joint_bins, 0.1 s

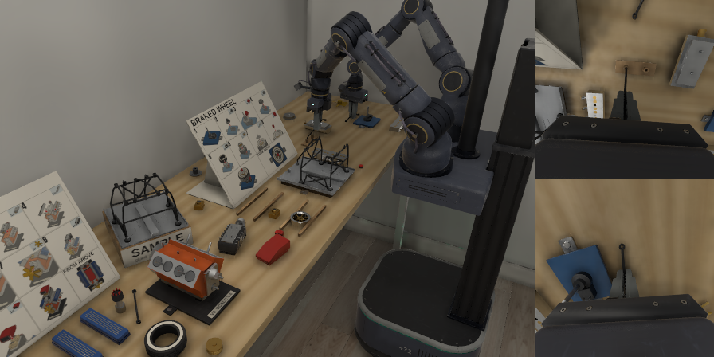R joints 15 42 2 95 -32 43 -70, 492 -303 15, 0 0 -100, 99 -17 0, 3. L joints -15 50 12 88 -36 55 48, 501 26 84, 4 0 -100, 1 -100 0, 3. Torso joints 503. Base. Camera -188 1421 751, 48 -72 -50, -84 -54 -3

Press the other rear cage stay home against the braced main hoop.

127 122 130 128 130 134 127 0 127 123 130 126 131 135 126 1 128 128 128 128
